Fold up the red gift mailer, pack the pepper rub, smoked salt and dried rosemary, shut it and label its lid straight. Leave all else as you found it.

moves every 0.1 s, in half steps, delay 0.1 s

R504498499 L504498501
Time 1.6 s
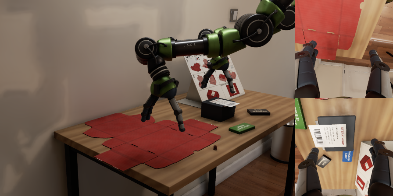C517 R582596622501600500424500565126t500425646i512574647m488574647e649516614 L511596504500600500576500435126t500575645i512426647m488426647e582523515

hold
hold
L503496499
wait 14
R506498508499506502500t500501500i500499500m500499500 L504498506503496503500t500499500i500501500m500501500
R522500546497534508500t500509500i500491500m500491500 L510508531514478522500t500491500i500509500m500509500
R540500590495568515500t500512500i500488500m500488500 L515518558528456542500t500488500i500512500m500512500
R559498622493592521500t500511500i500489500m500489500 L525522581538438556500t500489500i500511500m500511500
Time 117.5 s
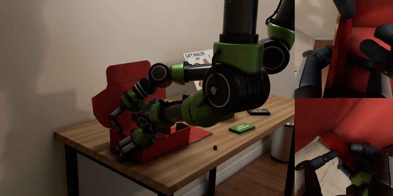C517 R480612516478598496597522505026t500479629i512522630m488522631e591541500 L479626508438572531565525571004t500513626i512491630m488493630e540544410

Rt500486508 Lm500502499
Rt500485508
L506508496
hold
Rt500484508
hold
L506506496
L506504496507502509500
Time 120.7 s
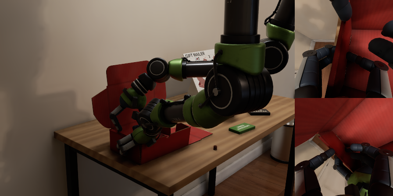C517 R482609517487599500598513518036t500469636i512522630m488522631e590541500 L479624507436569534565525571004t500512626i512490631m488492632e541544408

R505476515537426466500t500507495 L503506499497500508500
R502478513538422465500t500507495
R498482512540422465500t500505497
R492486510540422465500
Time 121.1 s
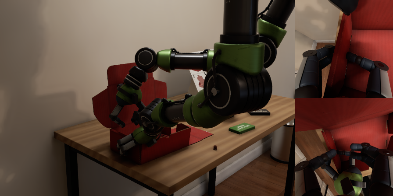C517 R483605520501598519581488557030t500475631i512522630m488522631e582538501 L479624507435569533565528571004t500512625i512490631m488492632e541544408

R487490506540424465500
R487500502534432470500
R487514500526446475500
R494522498517464483500
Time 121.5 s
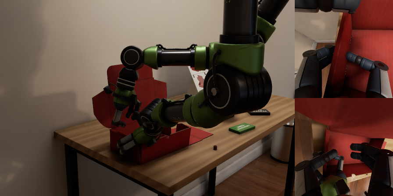C517 R481604521506591542547461579028t500477630i512522630m488522631e571534500 L479624507435569533565528571004t500512625i512490631m488492632e541544408

R496516499510480491500
R500508500
hold
hold
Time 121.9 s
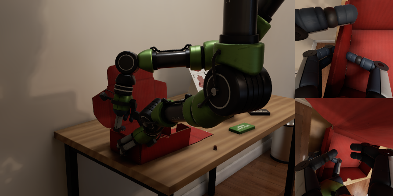C517 R480606521506588548535453581028t500477630i512522630m488522631e567531499 L479624507435569533565528571004t500512625i512490631m488492632e541544408

hold
hold
hold
R504500501
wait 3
R500502500
R498504499
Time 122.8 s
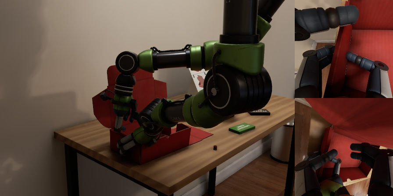C517 R480606521506588548535454581028t500477630i512522630m488522631e567531499 L479624507435569533565528571004t500512625i512490631m488492632e541544408

R496506499
R496508499 Lt500496498i500508495m500502499
R498508499
R499510502 L503508499
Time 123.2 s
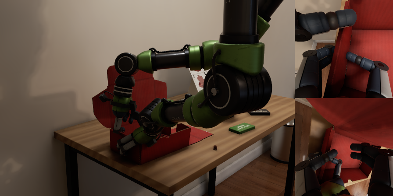C517 R479607521506588548535453581028t500477630i512522630m488522631e566531499 L479624508435569533565528571004t500512625i512490631m488492632e541544408

R501512503 Li500508496
R502514505
R502516505 L503508497499500504500
R504518506t500497501
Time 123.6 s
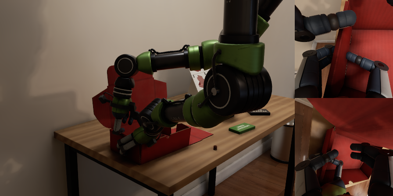C517 R479609521505588547535454582025t500480628i512522630m488522631e565530500 L479624508435569533565528571004t500512625i512490631m488492632e541544408

R504522506
R506524508t500494503 L503508499501500504500
R506526508t500492505
R507528511t500490506
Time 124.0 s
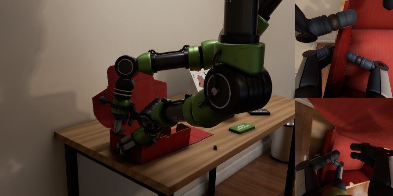C517 R479610521504588546535455582022t500483625i512522630m488522631e565530500 L479624507435569532565528570004t500512625i512490631m488492632e541544409

Rt500489507
Rt500487508
Rt500486509 L503510499
Rt500484510
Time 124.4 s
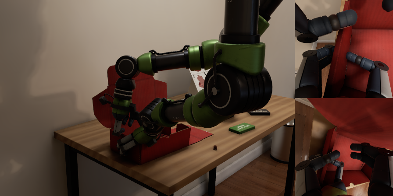C517 R479610521504589546535456583022t500483625i512522630m488522631e565530500 L479624507435569532565528570004t500512626i512490631m488492632e541544409

Rt500483510
Rt500482511
Rt500481511
Rt500480510
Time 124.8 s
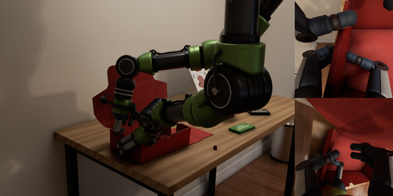C517 R479610521503589545535457583023t500482626i512522630m488522631e565530501 L479624508435569532565528570004t500512626i512490631m488492632e541544409

Rt500479510
hold
R506530508t500478509 Lt500497498i500507496
R506534508 Lt500497499
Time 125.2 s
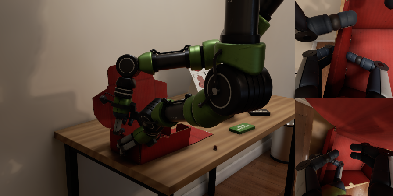C517 R479610522503589545535457583024t500481628i512522630m488522631e565530501 L479624508435569532565528570004t500512626i512490631m488492632e541544409

R504536508t500478509 Lm500502499
R504538508t500477509
R504540508 L503510499t500497499i500507496
R503542510t500475508 Lt500498499
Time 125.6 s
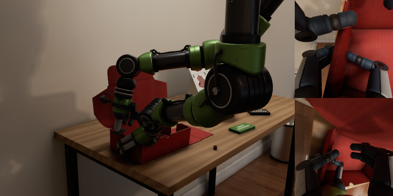C517 R479610521503590544535458583024t500481628i512522630m488522631e565530501 L479624508435569532565528570005t500512626i512489631m488492632e541544409

R503544510
R503544510t500474509
R495504502500500500500i500499500 L495504502500500500500
Rt500472510
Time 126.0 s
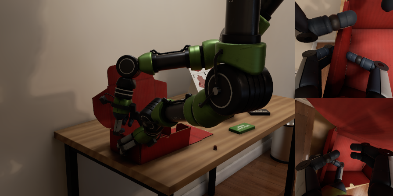C517 R478610521502590544535458584023t500482626i512522630m488522631e565530501 L479624507435569532565528570005t500513626i512489631m488492632e541544409

hold
hold
R500514500t500481505
Rt500483505
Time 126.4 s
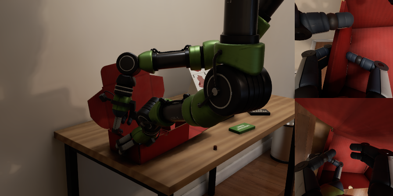C517 R478609522501591542535461585032t500473631i512521630m488522631e566531501 L478624507437571533567527570005t500512626i512488631m488492632e541544409

R500514500t500480503i500504500m500503500
R501490503504502499500t500472501i500511500m500510500
R504462506503502503500t500472500
R516440516497506520500t500475499 Lt500498499
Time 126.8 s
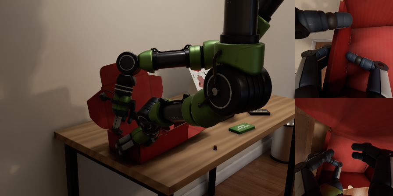C517 R478608523501591542535460585045t500465632i512527630m488527631e566531501 L478625507437571533566527570005t500512625i512488631m488492632e541544409

R532426530490510545500
R554424546484514564500t500498498 Li500508496
R573426557478516579500t500508497 L506504500499500504500m500503499
R590438563475516578500t500510496 L506504502499500504500
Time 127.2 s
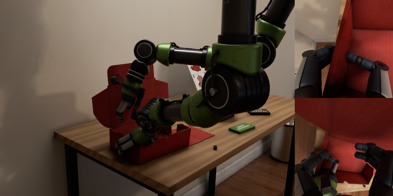C517 R482597527480591537548476585058t500457633i512532630m488532631e582538501 L478625508436570532566528570004t500512625i512490630m488492632e541544409

R610464566474516555500 L504506501499500504500
R625490565474514527500t500505499 L503506499498500506500
R634516560474512508500 L503508499496500505500
R637532557473510499500
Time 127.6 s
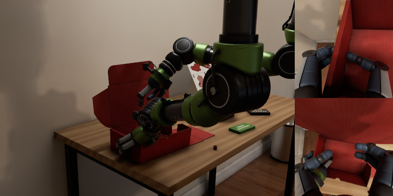C517 R499591538457587526558504581049t500466630i512532630m488532631e607544498 L478625508435569532565530570004t500512625i512490631m488492632e540544409

R638538553472508494500
R640540554472508494500
R640542554472508494500
R638542555473508493500
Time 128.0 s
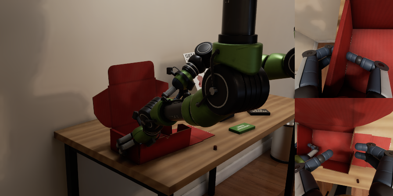C517 R522597547460591513562516577048t500467630i512532630m488532631e616545493 L478625508435569531566531569004t500512625i512490631m488492632e540544410

R638544555473508493500
R638542555473508493500
R640542554473508493500
R627538549475508493500
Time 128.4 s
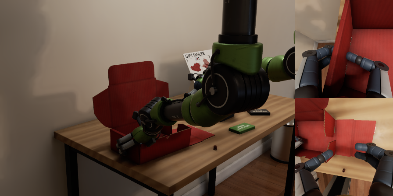C517 R545604556463593500566526571048t500467630i512532630m488532631e616545492 L478625508435569531566530569004t500512625i512490631m488492632e540544410

R588526533
R545514516491502497500
hold
hold
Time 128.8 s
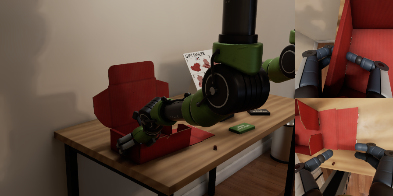C517 R558608561464593492568532566048t500467630i512532630m488532631e615545495 L478625508435569531565531569004t500512625i512490631m488492632e540544410

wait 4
R500500500
hold
hold
R502514501494500500500 L502506501
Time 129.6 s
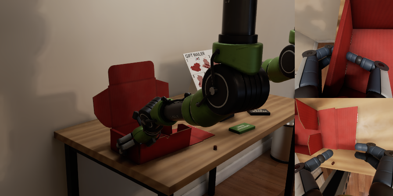C517 R558609561465593492568531566048t500467630i512532630m488532631e614545496 L478625508435569531565531569004t500512625i512490630m488492632e540544410

R504528499487502502500 L502506501501498504500t500493497i500510495m500506497
R506540500482502502500 L501504503t500488492i500515491m500511493
R508544501480502502500 L501502504499498504500t500485489i500517489m500513491
R508544503480500502500 L500498506494498498500m500513492
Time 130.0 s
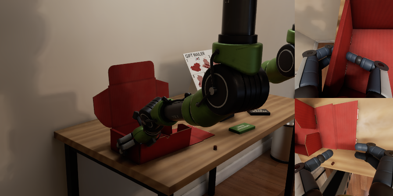C517 R559613560464592486568536563048t500467630i512532630m488532631e614544499 L479625508435569531565531569003t500512625i512490630m488493631e540544410

R508544503480500502500 L498492506489498494500t500486490
R506542500 L496486505482498490500
R504540499 L494480504479500486500
R503538497498500499500 L494480504477500486500
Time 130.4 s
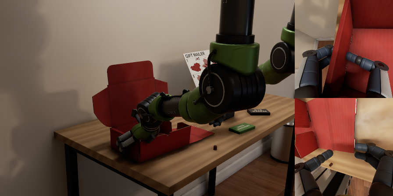C517 R560621561463590477568543559048t500467630i512532630m488532631e612544507 L478624510438574526566532568003t500512624i512490630m488493631e539545412

R503534499 L494480504479500486500
R501524496
R501512498
L499498497496500499500
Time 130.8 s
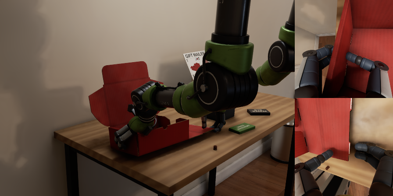C517 R560626561463590476568543559048t500467630i512532630m488532631e611543510 L478621510443580519569533565003t500512624i512490630m488493631e537545416

hold
hold
hold
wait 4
R489500488t500505500i500495500m500495500
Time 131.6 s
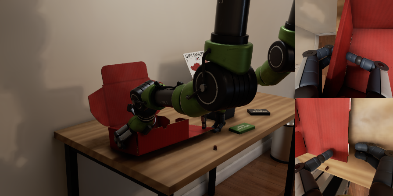C517 R560626561463590476568543559048t500467630i512532630m488532631e611543510 L477621510444581518569533565003t500512624i512490630m488493631e537545416

R478500479 L501502496499500502500
R468502472501500496500t500505500i500495500m500495500 L502508494504500506500
R468500472505502493500t500505500i500495500m500495500 L503514492511500510500
R478496479516502484500t500505500i500495500m500495500 L505518491516500516500
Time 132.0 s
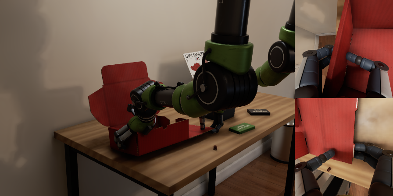C517 R557626559464590476568543559039t500471630i512528630m488528631e611543509 L478621510443580519569533565003t500512624i512490630m488493631e537545416

R491492488525502477500t500505500i500495500m500495500 L505518491517500517500
R499490496535504468500t500505500i500495500m500495500 L505518491517500517500
R501490498539504463500t500505500i500495500m500495500 L505518491517500517500
R499488497541504461500t500505500i500495500m500495500
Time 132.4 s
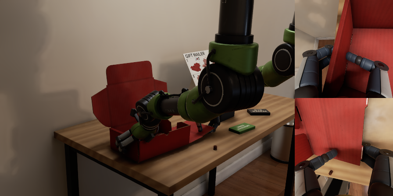C517 R555626557475596488573527562028t500477630i512523631m488522631e612544501 L478624509437573527566532568003t500512624i512490630m488493631e539545412

R498484499541504461500t500505500i500495500m500495500 L502508494506500508500
R497480497538506465500t500505500i500494500m500495500 L501508496
R494478498534506470500t500506500i500493499m500494500
R493476495532506475500t500506499i500493498m500494499
